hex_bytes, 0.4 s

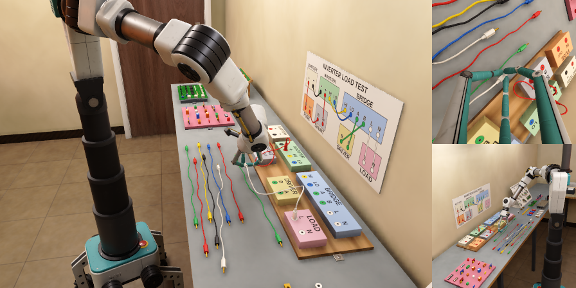R 98 662 1072, -4 86 51, 83 -26 49, 6, tips 0 -8 197, 9 0 197, -7 9 198. Base. Camera 703, -1 47 88, 100 2 0

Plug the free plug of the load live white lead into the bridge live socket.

84C73C816800800800ED4800800800800800800800800800800800800
